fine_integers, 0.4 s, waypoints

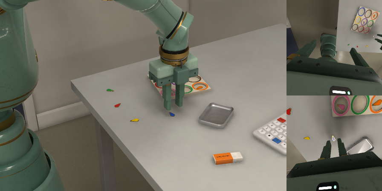R 448 -327 36, -1 1 -100, 99 16 0, 22. L 412 -2 256, 0 0 -100, 0 -100 0, 110. Camera 91 -1241 654, 25 82 -52, 95 -31 -3
44771,-32656,3632,-20262,-23857,-72,2207,41201,-194,25596,-31412,11,4,11000

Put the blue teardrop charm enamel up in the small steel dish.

44462,-32692,1476,-20342,-23929,62,2207,41187,-182,25598,-31413,10,-2,11000
